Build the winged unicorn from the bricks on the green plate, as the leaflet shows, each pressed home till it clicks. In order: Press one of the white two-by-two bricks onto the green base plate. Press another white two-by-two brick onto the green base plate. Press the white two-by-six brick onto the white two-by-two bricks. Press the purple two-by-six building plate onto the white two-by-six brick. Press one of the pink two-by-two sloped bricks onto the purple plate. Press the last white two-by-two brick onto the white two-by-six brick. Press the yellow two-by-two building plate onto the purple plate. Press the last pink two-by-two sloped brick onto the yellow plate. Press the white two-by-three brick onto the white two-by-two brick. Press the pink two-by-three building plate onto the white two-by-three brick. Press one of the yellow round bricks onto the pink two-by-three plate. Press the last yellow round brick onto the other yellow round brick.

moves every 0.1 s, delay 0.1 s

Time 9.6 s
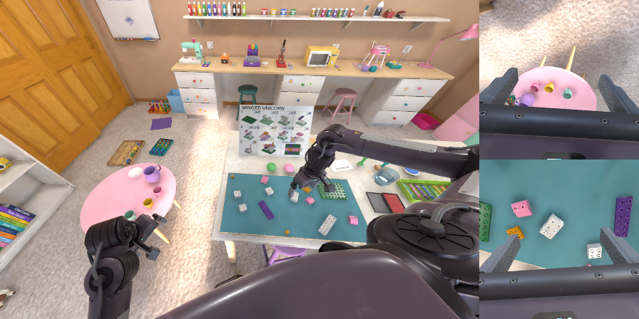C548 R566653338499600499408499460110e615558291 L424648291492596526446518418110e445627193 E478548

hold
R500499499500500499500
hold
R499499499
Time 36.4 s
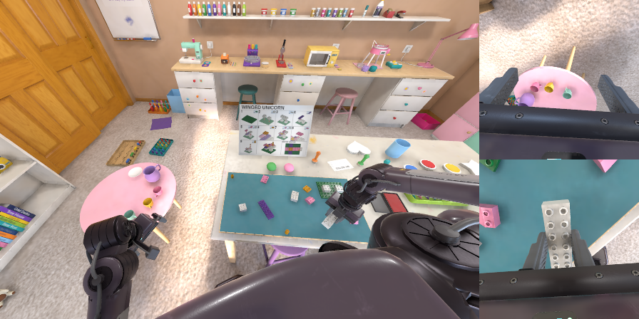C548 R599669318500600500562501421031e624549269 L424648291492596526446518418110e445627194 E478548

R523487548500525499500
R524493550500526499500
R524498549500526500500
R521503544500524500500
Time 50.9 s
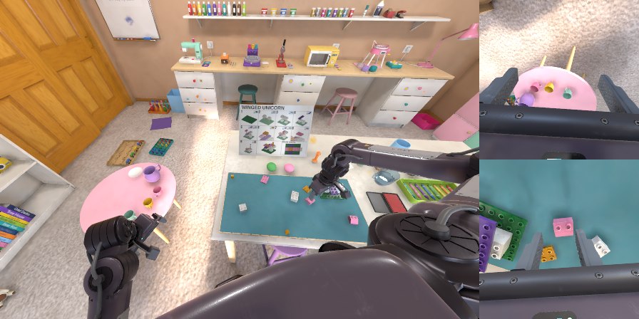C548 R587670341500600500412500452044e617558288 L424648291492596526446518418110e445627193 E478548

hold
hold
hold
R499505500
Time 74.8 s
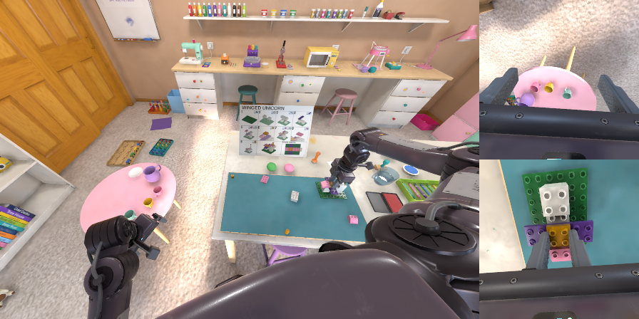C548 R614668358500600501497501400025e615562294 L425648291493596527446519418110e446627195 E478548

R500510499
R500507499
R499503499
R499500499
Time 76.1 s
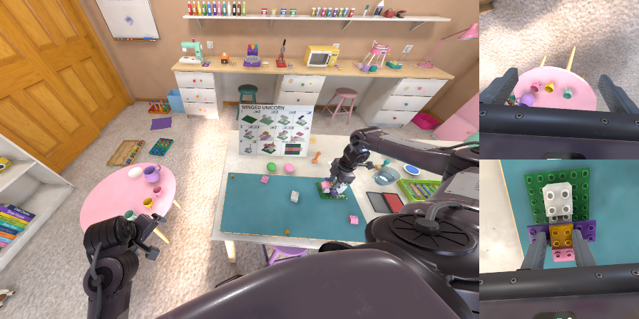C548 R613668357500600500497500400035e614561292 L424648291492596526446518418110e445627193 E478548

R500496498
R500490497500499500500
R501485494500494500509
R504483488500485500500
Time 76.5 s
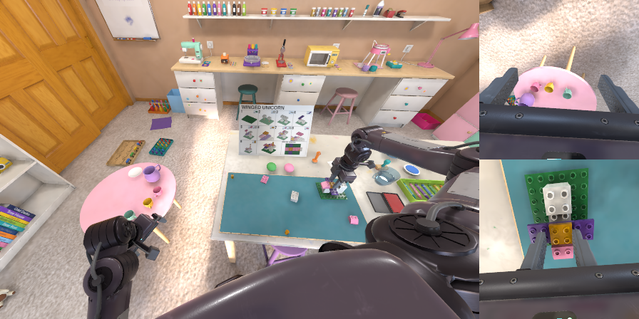C548 R613665356500600500498500400035e615561291 L424648290492596526446518418110e445627193 E478548

R506486481500476500500
R508492475500469500500
R510497470500464500500
R511501468500461500500
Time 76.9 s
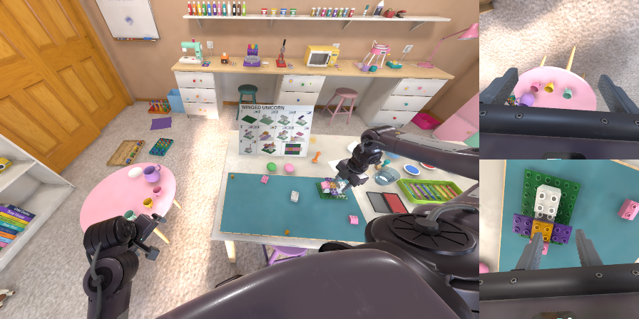C548 R617661346500600500544500410044e620553282 L424648291492596526446518418110e445627193 E478548

R511504466500459500500
R511506465500459501500
R511507465500461501500
R511510466500464500500
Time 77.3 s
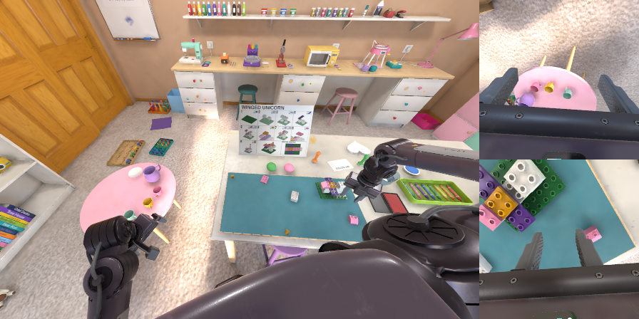C548 R622664332500600500587500451044e622545275 L424648291492596526446518418110e445627193 E478548

R510511469500470500500e502492489
R509512472500477500500e501495493
R507511479501484500500
R505508485500492500500
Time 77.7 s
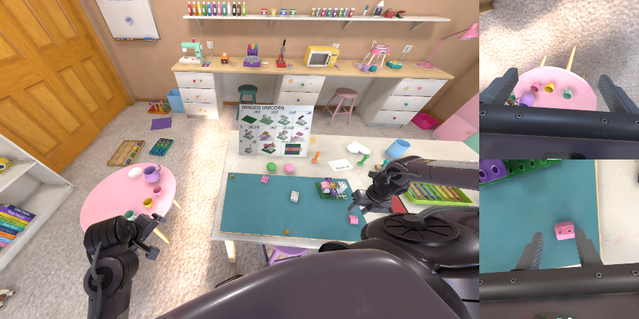C548 R626669320500600500599500486044e622542272 L424648291492596526446518418110e445627194 E478548

R502504492
hold
R500499499500500500500
hold
hold
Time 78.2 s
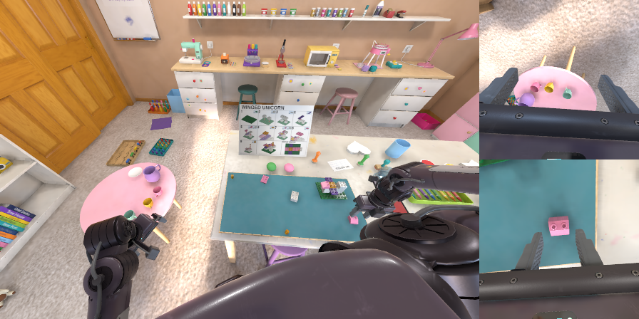C548 R627670318500600500599500488044e622541271 L424648291492596526446518418110e445627194 E478548

R499506500
R500512502500499500500
R500518501
R500519499
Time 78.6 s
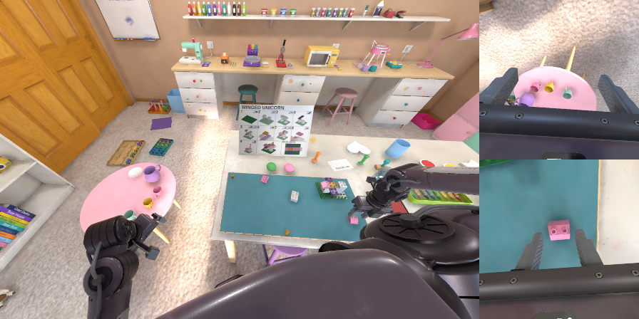C548 R627674319500600500599500489044e622543273 L424648291492596526446518418110e445627194 E478548

R499514499
R499507499501500500460
R499502499501500500460
R500500498500500499460
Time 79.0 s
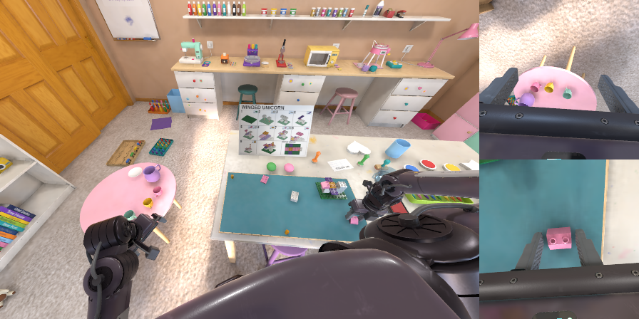C548 R627680319500600500599500489044e621547277 L424648291492596526446518418110e445627193 E478548

R500499499
R499499499500500500461
hold
R500498499
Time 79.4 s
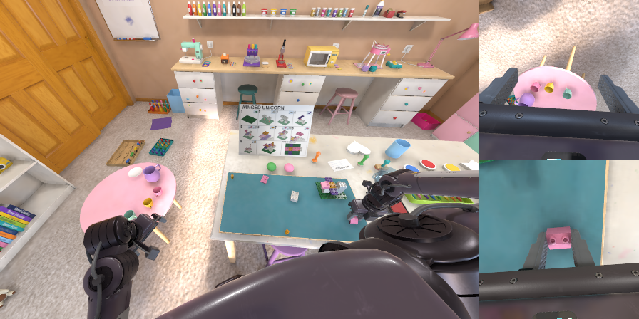C548 R627680319500600500599500489031e621547277 L424648291492596526446518418110e445627193 E478548

R500493499
R499487500
R499479502500503500500
R499472506500508500500
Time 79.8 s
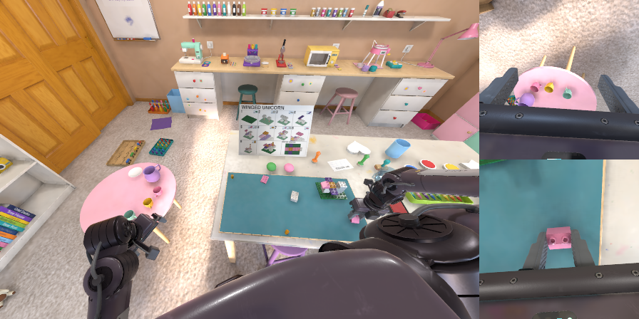C548 R627675320500600500599500487031e622544274 L424648291492596526446518418110e445627193 E478548

R498467514500517500500
R497467522500527500500
R496472529500534500500
R496479532500537500500
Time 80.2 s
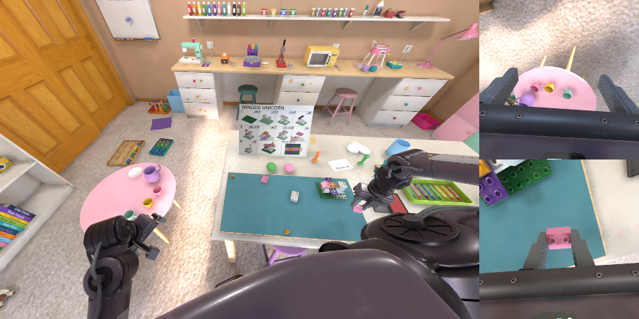C548 R626661329500600500588500452031e622543273 L424648291492596526446518418110e445627194 E478548

R495484533500538500500
R495488533500538500500
R496492532500538500500
R496496531500537499500
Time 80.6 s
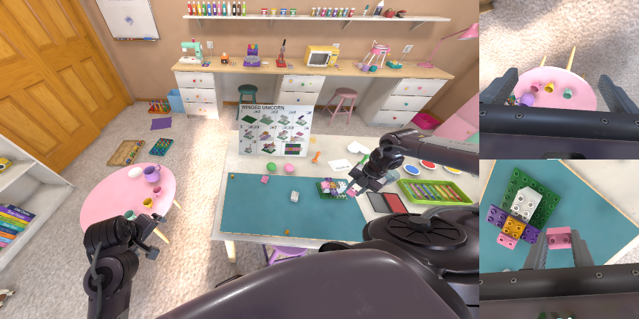C548 R624656344499600500547500412031e621549279 L424648291492596526446518418110e445627193 E478548

R496500528500534499500
R496503525500530500500
R497508519501523500500
R498512512501516499500
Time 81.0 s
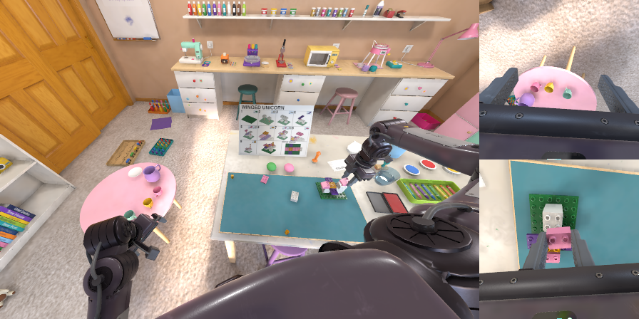C548 R623658355500600500504500400031e617557288 L424648291492596526446518418110e445627193 E478548

R499510505500508499500
R499506501500502500500
R499503499
R500500498
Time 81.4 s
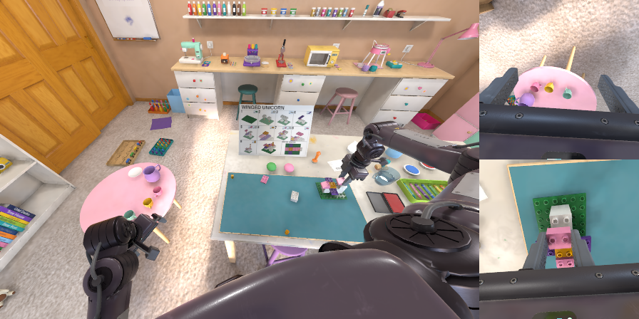C548 R623662357500600500497500400031e615560290 L424648290492596526446518418110e445627193 E478548

hold
hold
R499499497
R498500495
R498500496500499500500
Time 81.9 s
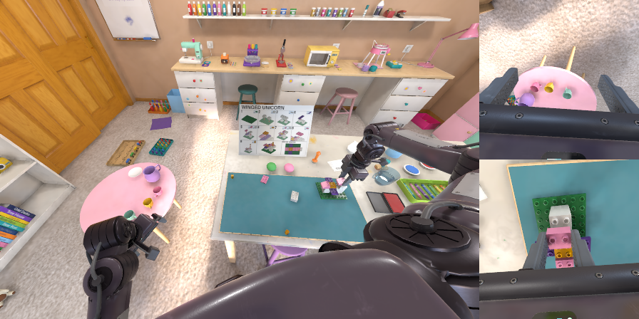C548 R622662356500600500497500400031e616559290 L424648291492596526446518418110e445627193 E478548

hold
R499500498
R500501499
R500501499
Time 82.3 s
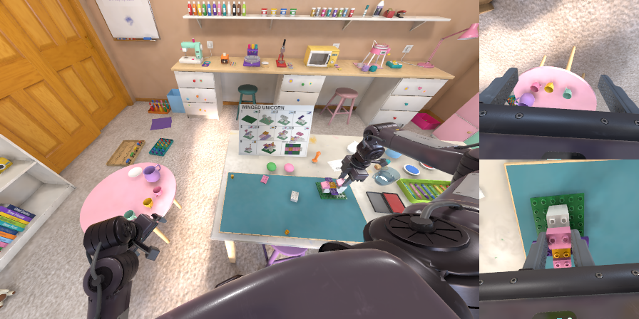C548 R622662356500600500498500400031e616559290 L424648291492596526446518418110e445627193 E478548

R499501498
hold
hold
hold
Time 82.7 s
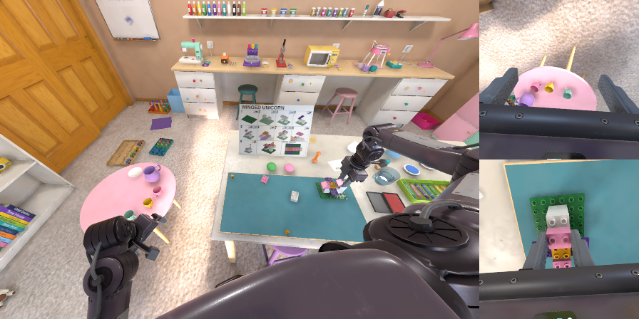C548 R622663356500600500498500400031e616560290 L424648291492596526446518418110e445627193 E478548

R500502499
R500504499
R500506499
R500507499
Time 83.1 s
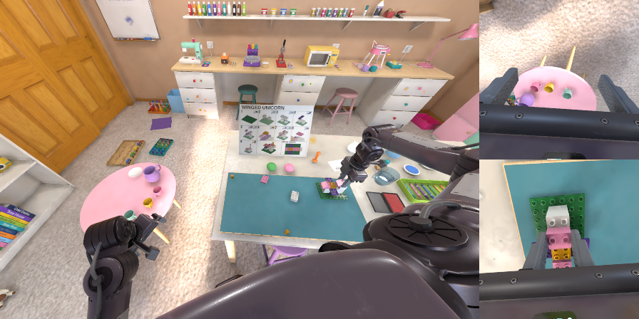C548 R622664356500600500498500400031e616560291 L424648291493596526446518418110e445627194 E478548

hold
hold
R500503499
R500500499
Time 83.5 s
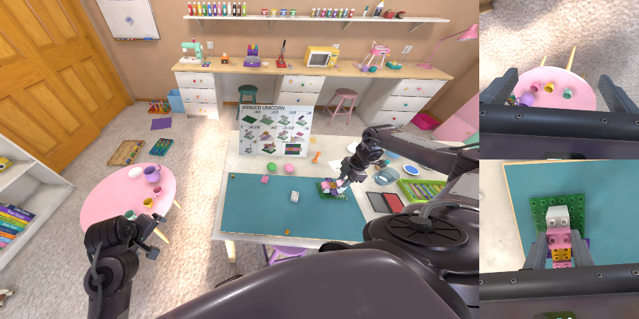C548 R623664356500600500498500400031e616561291 L424648291493596526446518418110e445627194 E478548

hold
hold
hold
hold
R499499499501500500514
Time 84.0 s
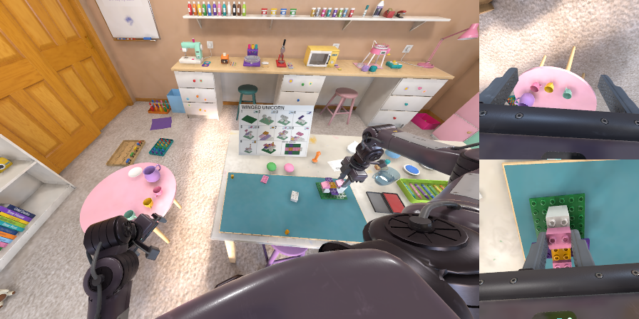C548 R622664356500600500498500400031e616560290 L424648291492596526446518418110e445627193 E478548

hold
hold
hold
hold
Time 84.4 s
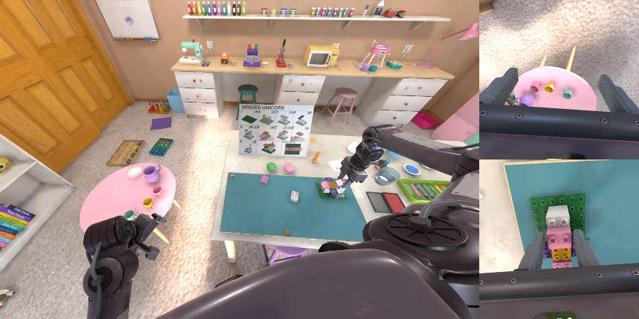C548 R622664356500600500498500400045e616560290 L424648291492596526446518418110e445627193 E478548

R500499498
R500498498
R500492498
R498485499
R494477498500496500500
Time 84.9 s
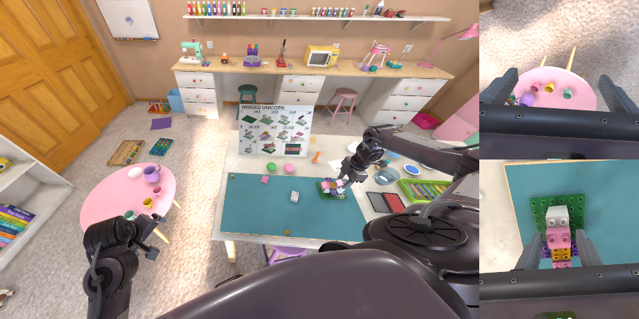C548 R622663356500600500498500400045e616559289 L424648291492596526446518418110e445627193 E478548

R487473496500490500500
R472480493500479500500
R457491490500469500500
R447502488500463500500
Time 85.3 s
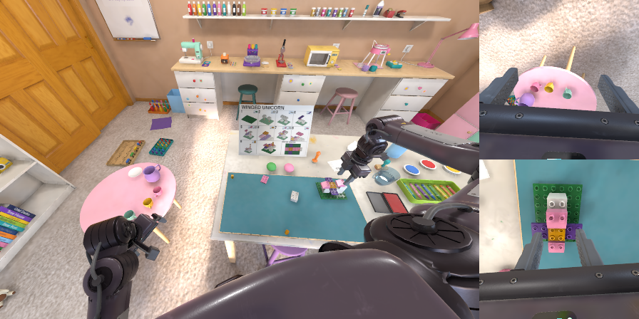C548 R616654354500600500515500401045e618555286 L424648291492596526446518418110e445627193 E478548

R444509487500460500500
R442515487500460500500
R442519487500463500500
R447521487500468500500
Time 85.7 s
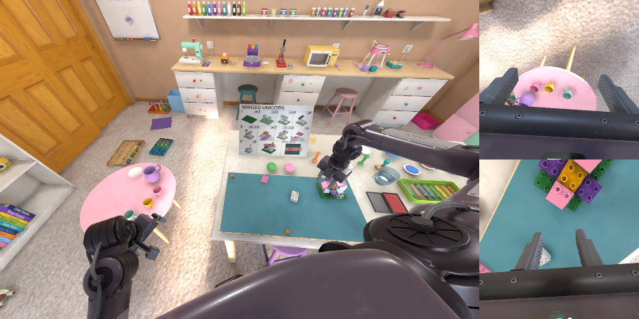C548 R592657349500600500567500426045e617556287 L424648291492596526446518418110e445627193 E478548

R454520488500474500500e490514516
R464519490500482500500e489511516
R472515494500489500500
R482512495500495500500
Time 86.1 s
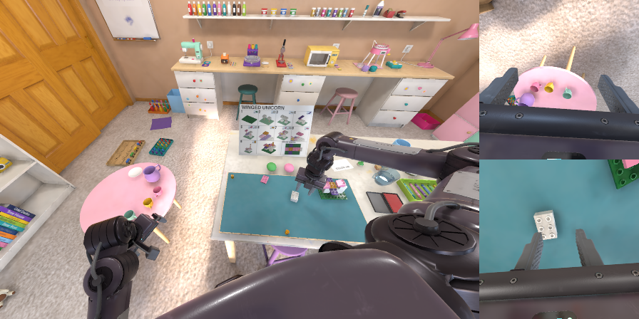C548 R571667344500600500592500460045e612564295 L424648291492596526446518418110e445627193 E478548

R490507497
R495503498500500501500
hold
R500499498500500500500
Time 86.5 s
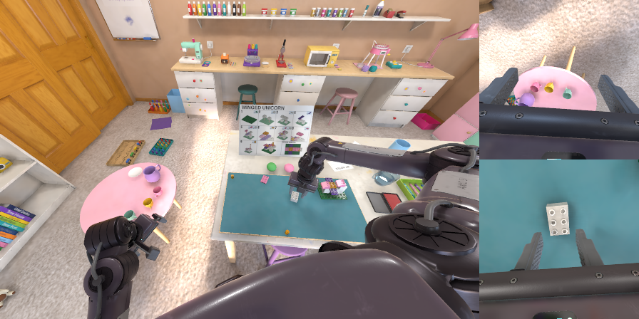C548 R567670344500600500593500463045e611565296 L424648291492596526446518418110e445627193 E478548

hold
R500500499
R500505499
R501512499
R501518499
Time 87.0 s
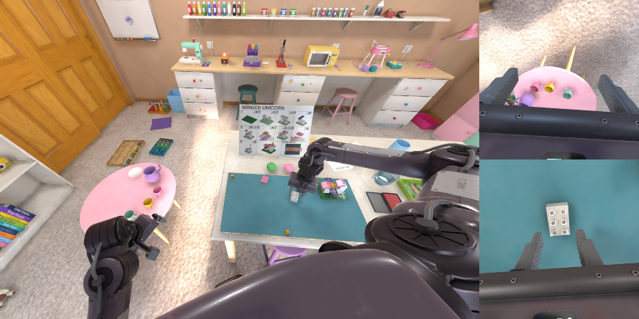C548 R567672344500600500593500463045e611566297 L424648291492596526446518418110e445627193 E478548

R499519500
R499514499
R499507499501499500460
R500502499501499500460
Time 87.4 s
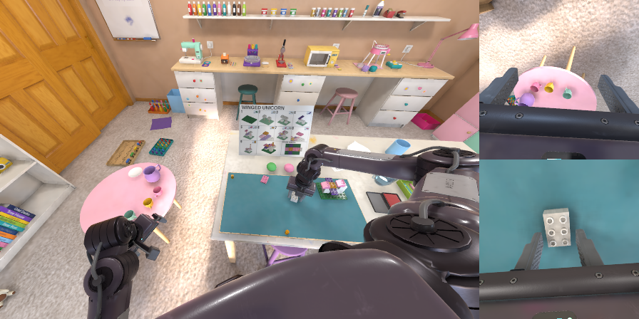C548 R567680344500600500593500463045e609569298 L424648291492596526446518418110e445627193 E478548

R500500498500500500460
hold
hold
hold
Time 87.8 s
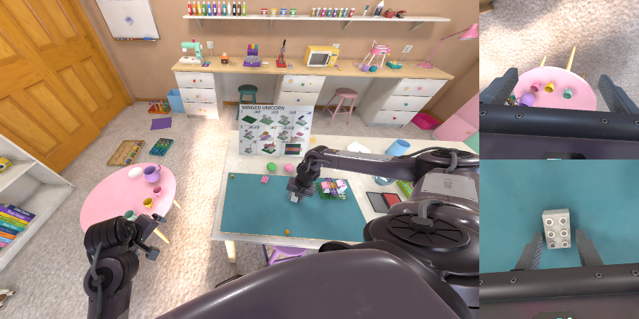C548 R567680344500600500593500463045e609569298 L424648291492596526446518418110e445627193 E478548

hold
R500499499500500500466
R500498499
R499493499
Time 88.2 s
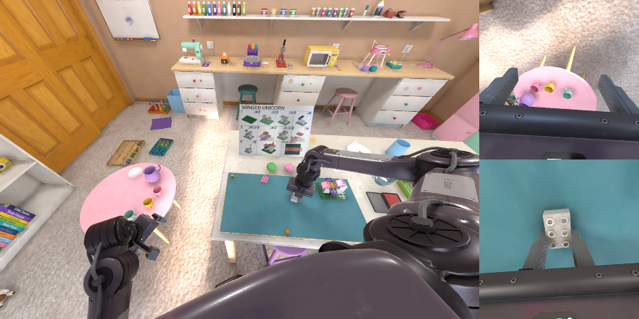C548 R567680344500600500593500463031e609569298 L424648291492596526446518418110e445627193 E478548

R500486499
R503477500500502500500
R507470501500505500500
R518464503500511500500
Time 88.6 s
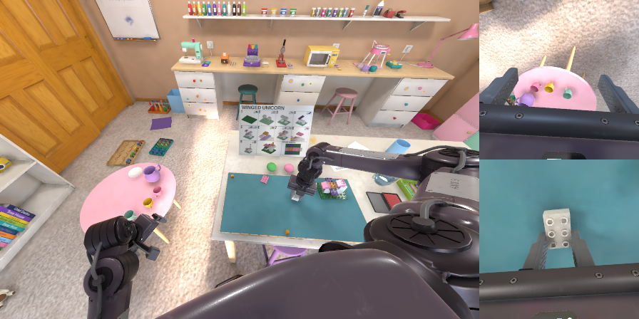C548 R568675344500600500593500462031e611567297 L424648291492596526446518418110e445627193 E478548

R531462504500517500500
R543465507500524500500
R551471509500529500500
R556477510500532500500
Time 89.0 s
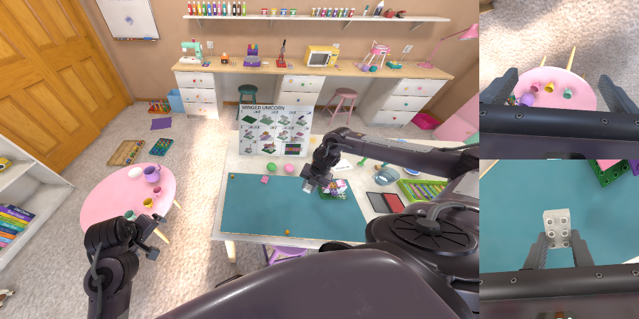C548 R581659346500600500580500440031e616559290 L424648291492596526446518418110e445627193 E478548

R558482510500533500500
R560488510500534499500
R559492510500534499500
R554498509500530499500
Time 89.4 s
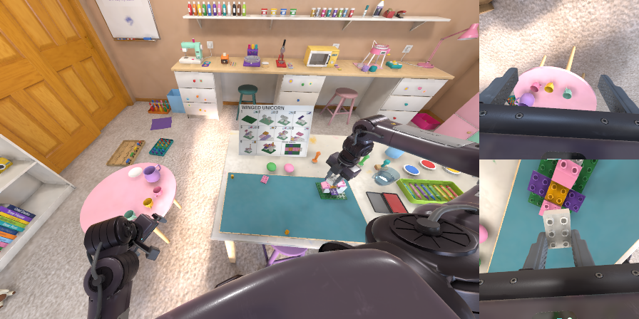C548 R609651352500600500535500406031e619554285 L424648291492596526446518418110e445627193 E478548

R546504507500526499500
R533510505500519500500
R521513503501512500500
R510512501501506499500
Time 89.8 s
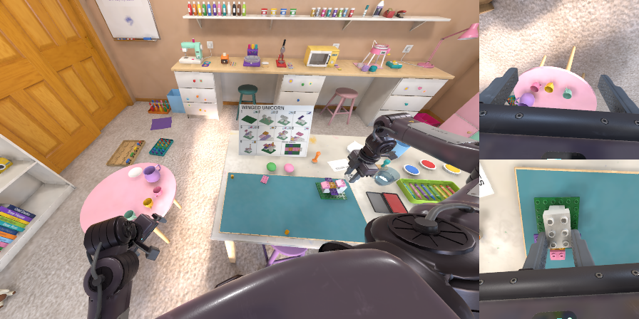C548 R627654355499600500501500400031e617557288 L424648291492596526446518418110e445627193 E478548

R503507499500502499500
hold
R499500498
hold
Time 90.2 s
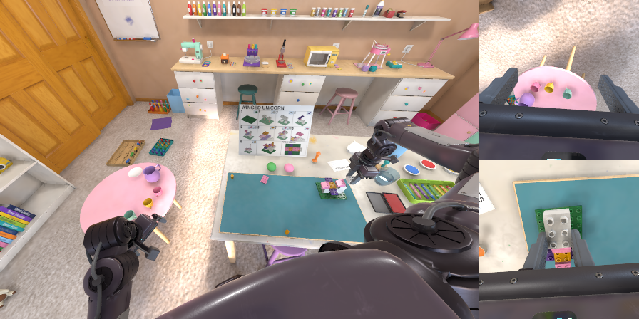C548 R629657356500600500497500400031e616558289 L424648291492596526446518418110e445627193 E478548

hold
R498502500
R496505500
R496505499
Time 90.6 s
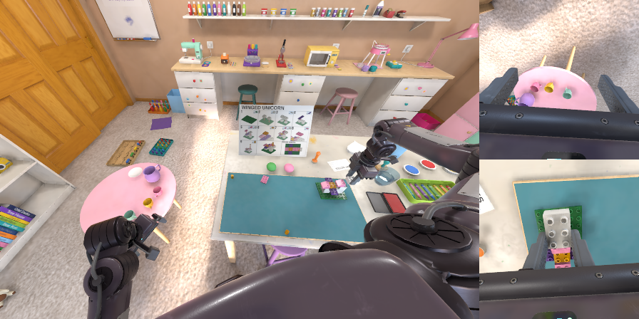C548 R629658356500600500497500400031e616558289 L424648291492596526446518418110e445627193 E478548

R498504499
R499506499
R499507498
R499506498
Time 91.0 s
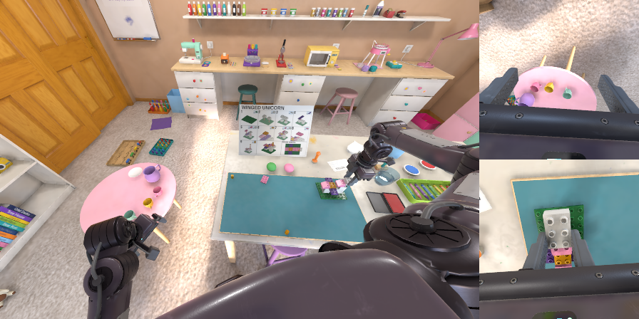C548 R628661356500600500497500400031e615560290 L424648291492596526446518418110e445627193 E478548

R499503499
R499501499
R499501498
hold
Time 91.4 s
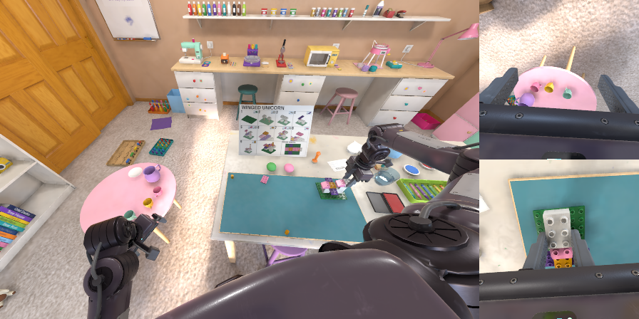C548 R628663356500600500497500400031e615560290 L424648291492596526446518418110e445627193 E478548

hold
R500499499
R500497499
hold
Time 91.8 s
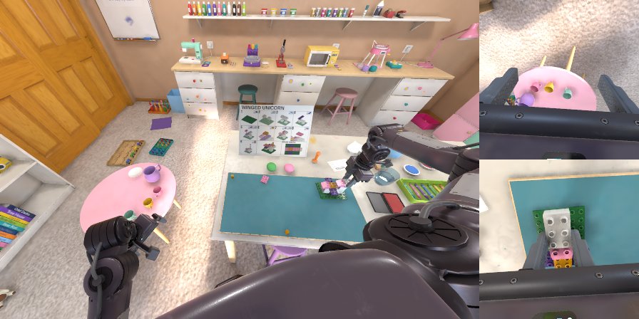C548 R628663356500600500497500400031e615560291 L424648291492596526446518418110e445627193 E478548

R499498498
hold
hold
R500500498
R500501498
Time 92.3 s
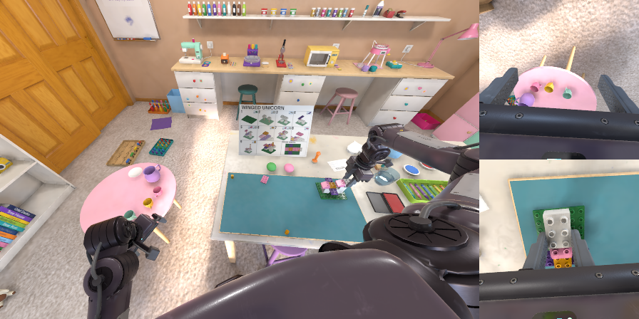C548 R628663356500600500497500400031e615560290 L424648291492596526446518418110e445627193 E478548

hold
R499500499
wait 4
R499502499
R499504499
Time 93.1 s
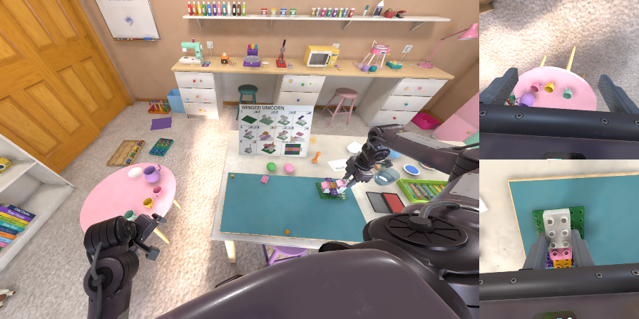C548 R628663356500600500497500400031e615561291 L424648291492596526446518418110e445627193 E478548

R499506499
R499507499
hold
hold
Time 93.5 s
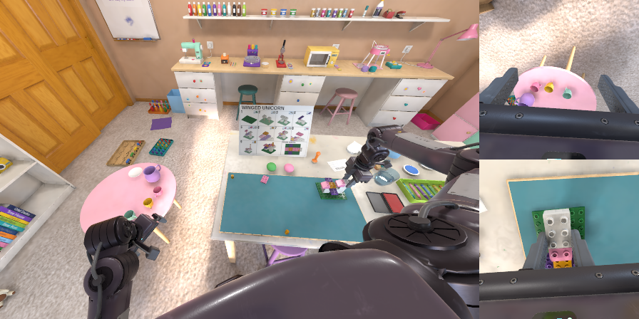C548 R628664356500600500497500400031e615561292 L424648291493596526446518418110e446627194 E478548

R499503499
R499500499
R499499499
hold
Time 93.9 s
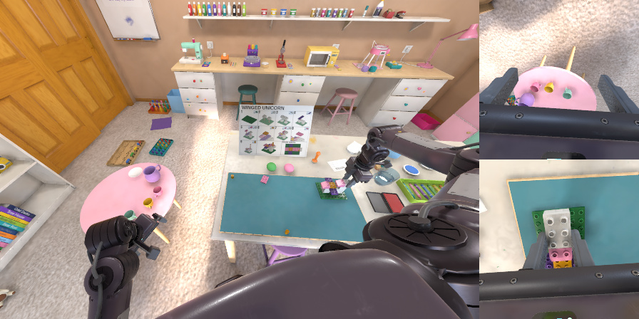C548 R628664356500600500497500400031e615561291 L424648291492596526446518418110e445627194 E478548

hold
hold
R500499498500500500514
hold
hold
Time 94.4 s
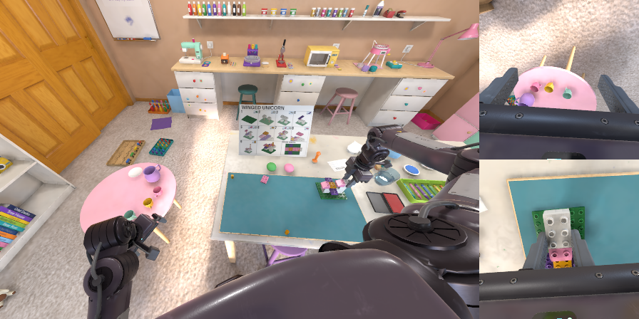C548 R628664356500600500497500400031e615561291 L424648291492596526446518418110e445627193 E478548

hold
hold
hold
R499498499
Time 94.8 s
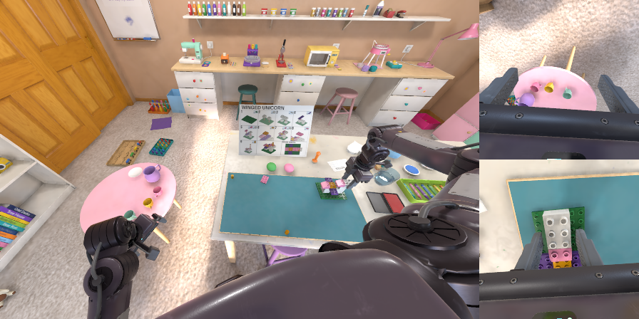C548 R628664356500600500497500400045e615561291 L424648291492596526446518418110e445627193 E478548

R499492499
R497485499501499500490
R489479500501495500500
R478477502500491500500
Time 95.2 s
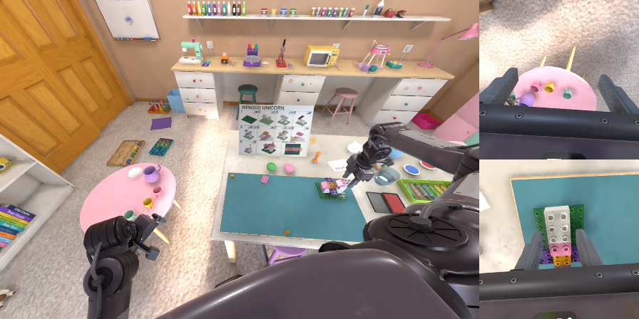C548 R627660356500600500499500400044e616559289 L424648290492596526446518418110e445627193 E478548

R461484505500484500500
R447493508500479500500
R438499510500476500500
R435503510500474500500
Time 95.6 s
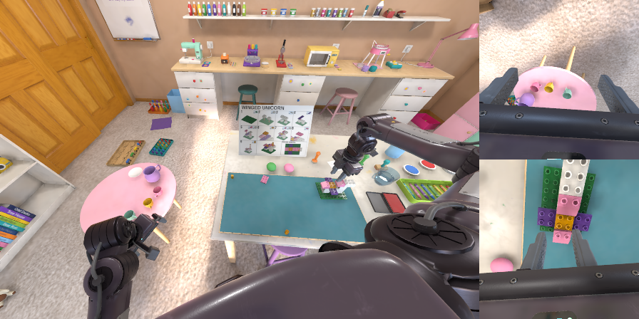C548 R605655360500600500529500404035e615560291 L424648291492596526446518418110e445627193 E478548

R434506510500474500500e484513523
R435508510500475500500e479513528
R435508511500476500500
R435510509500477500500
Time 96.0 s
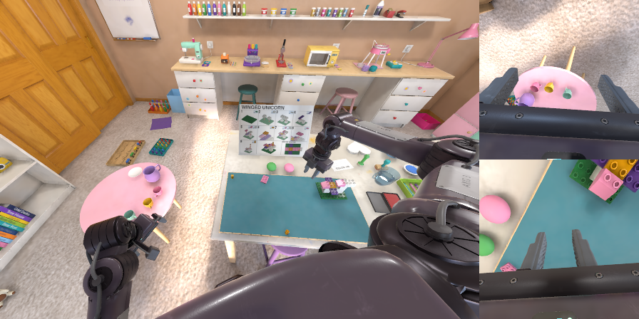C548 R576658364500600500563500423035e607565302 L424648291492596526446518418110e445627193 E478548

R436512509500478500500
R437513509500480500500
R441514509500483500500
R448514507500486500500
